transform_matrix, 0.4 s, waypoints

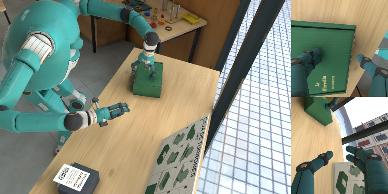R 478 -396 161, 75 61 -26, 43 -16 89, 29, tips 0 -23 144, 12 23 146, -12 23 146. L 530 -53 98, -12 0 -99, -99 0 12, 84, tips 0 50 145, 12 -51 146, -12 -50 146. Base. Camera 559 -1100 959, 0 71 -70, 99 9 10
right matrix: -0.502 0.428 0.751 0.478 0.778 -0.155 0.608 -0.396 0.377 0.890 -0.255 0.161; gripper: 0.029; thumb: 0.000 -0.023 0.144; index: 0.012 0.023 0.146; middle: -0.012 0.023 0.146
left matrix: 0.005 -0.993 -0.120 0.530 -1.000 -0.005 -0.003 -0.053 0.002 0.120 -0.993 0.098; gripper: 0.084; thumb: 0.000 0.050 0.145; index: 0.012 -0.051 0.146; middle: -0.012 -0.050 0.146
base: 0.000 0.000 0.000

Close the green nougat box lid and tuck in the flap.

right matrix: -0.268 0.224 0.937 0.454 0.946 -0.125 0.300 -0.478 0.185 0.967 -0.178 0.158; gripper: 0.032; thumb: 0.000 -0.026 0.145; index: 0.012 0.024 0.147; middle: -0.012 0.024 0.147
left matrix: -0.091 -0.987 -0.132 0.535 -0.996 0.091 0.004 -0.032 0.008 0.132 -0.991 0.125; gripper: 0.085; thumb: 0.000 0.049 0.145; index: 0.012 -0.051 0.147; middle: -0.012 -0.051 0.147
